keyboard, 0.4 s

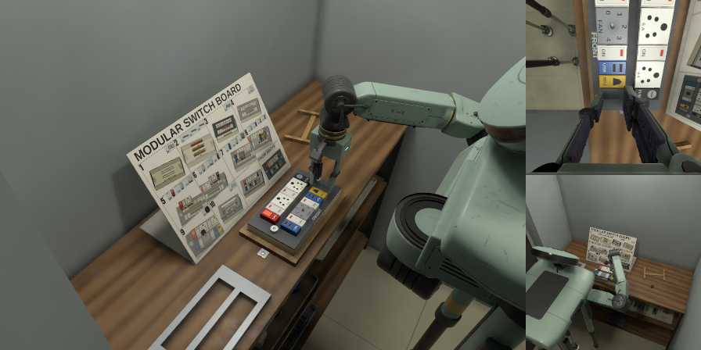R 166 678 705, 0 100 0, -82 0 57, 32. Base. Camera 1566, 1 69 73, 100 -1 0

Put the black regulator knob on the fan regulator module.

> d31 r6 w72
